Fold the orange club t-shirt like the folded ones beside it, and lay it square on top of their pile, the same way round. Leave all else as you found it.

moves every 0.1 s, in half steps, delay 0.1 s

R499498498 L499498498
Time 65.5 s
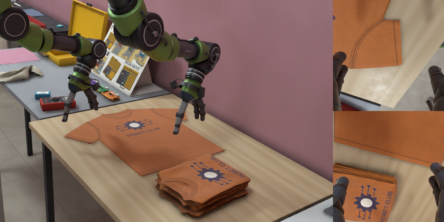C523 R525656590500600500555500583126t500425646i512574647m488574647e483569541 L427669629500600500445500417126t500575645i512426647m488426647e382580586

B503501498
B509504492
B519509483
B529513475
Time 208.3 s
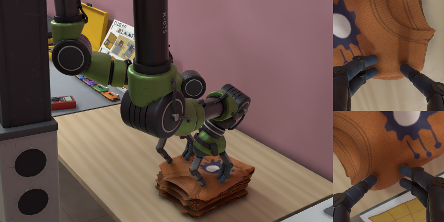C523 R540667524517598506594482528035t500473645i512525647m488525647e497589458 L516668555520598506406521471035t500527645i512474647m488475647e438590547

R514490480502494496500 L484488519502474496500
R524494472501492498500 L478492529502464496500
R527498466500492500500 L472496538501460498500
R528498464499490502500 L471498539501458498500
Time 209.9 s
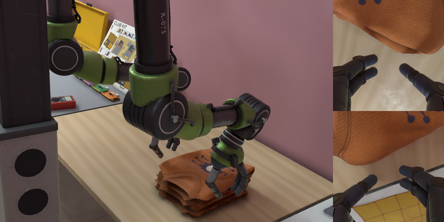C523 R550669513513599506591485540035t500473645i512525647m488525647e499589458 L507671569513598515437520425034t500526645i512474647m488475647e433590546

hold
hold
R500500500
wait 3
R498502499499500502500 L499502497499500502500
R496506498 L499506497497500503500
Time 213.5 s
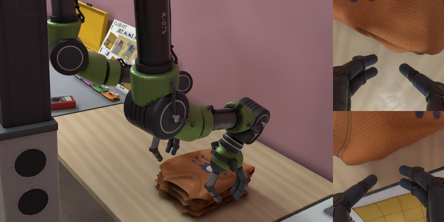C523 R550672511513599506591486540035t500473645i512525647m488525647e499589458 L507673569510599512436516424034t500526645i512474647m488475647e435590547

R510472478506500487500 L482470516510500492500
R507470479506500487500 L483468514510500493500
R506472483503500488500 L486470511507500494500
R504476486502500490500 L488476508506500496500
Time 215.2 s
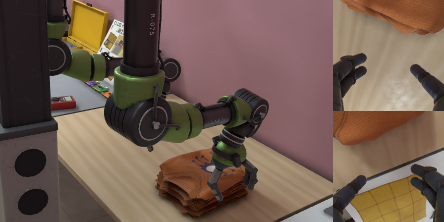C523 R553663505525596511587473540080t500451646i512548647m488548647e490590450 L501664573518596521436528428079t500549646i512453647m488453647e425589542

R496466470506494487500i500518500m500518500 L470466508509508491500t500519501i500477500m500478500
R495466469506494487500t500487500i500513499m500513499 L468464507510510492500t500513500
R493466468506494487500 L468464507510510492500t500506499m500495500
R493468468507494485500 L466466506511510490500t500503499
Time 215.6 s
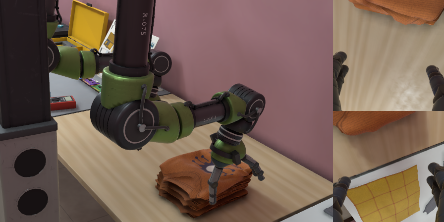C523 R553657501531594516584465542126t500427646i512572647m488572647e485589446 L497658575524594524434534433126t500573646i512426647m488426647e418588539

R491470467508494488500t500499500 L465470504510510489500
R488472468507494490500 L463470503509510491500
R485474466504494491500 L463472503508510493500
R484474468504494491500 L462472502508510493500
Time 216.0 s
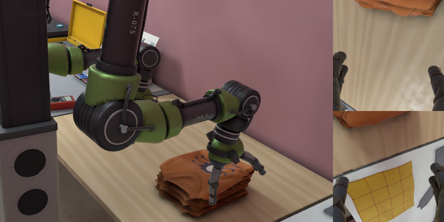C523 R551653496536591520580459543126t500425646i512574647m488574647e477587441 L492653576531591527433541439126t500575646i512426647m488426647e410586535

R482476467503496493500 L460474501505510494500
R480476467503496493500 L461476499505510494500
R478476466503496493500 L459476499505510494500
R477478465503496493500 L458478496505510494500
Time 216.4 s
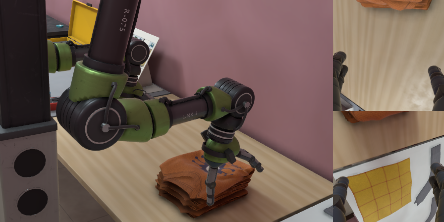C523 R549649491539589523577454545126t500425646i512574647m488574647e470585437 L486649576536589528431546444126t500575645i512426647m488426647e404583530

R475480464503496493500 L456478495505510494500
R472482465503496493500 L456480495505508494500
R473482468505496494500 L459482494505508494500
R476486471 L463484494505508494500
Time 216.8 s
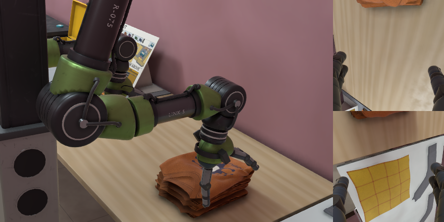C523 R545645485542587526574450545126t500425646i512574647m488574647e462582433 L479646575541587529430550449126t500575645i512426647m488426647e398579523

R481490478502498496500 L471490496
R487494485502498496500 L479492497503504497500
R493496492
hold
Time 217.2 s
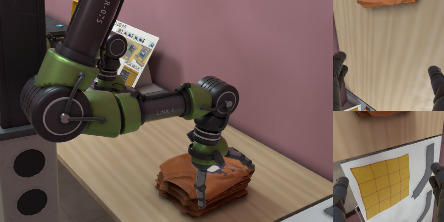C523 R542644481544585528572448546126t500425646i512574647m488574647e456579432 L474644575544585529430552452126t500575645i512426647m488426647e394575517

hold
R500500500 L500500500
hold
hold
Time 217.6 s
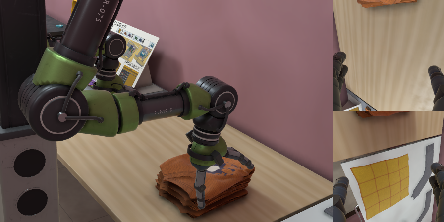C523 R541643481544585528572448546126t500425646i512574647m488574647e455579431 L474644575544585529430553452126t500575645i512426647m488426647e393575516

hold
hold
hold
hold
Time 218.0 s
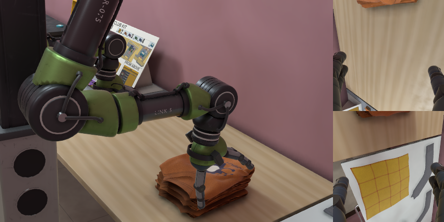C523 R541643481544585528572448546126t500425646i512574647m488574647e455579431 L474644575544585529430553452126t500575645i512426647m488426647e393575516

done
